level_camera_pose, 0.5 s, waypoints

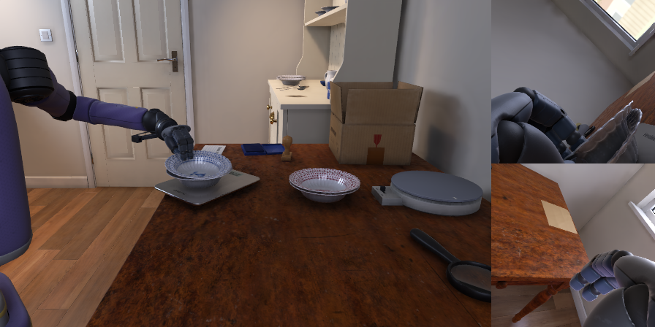R -403 40 439, 0 100 0, 69 0 -72, 83, tips 17 -11 104, 26 92 107, 7 92 107. L -155 259 860, 44 72 -53, -46 69 56, 0, tips 17 -35 103, 26 -48 105, 7 -48 105. Camera 331, 0 31 95, 100 0 0
R399510360500600500569500428083t500500500i500500500m500500500 L461565465544572447454569556000t500500500i500500500m500500500

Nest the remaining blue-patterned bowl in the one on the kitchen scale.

L459564468544572447454569556035t500525501i500477500m500481500
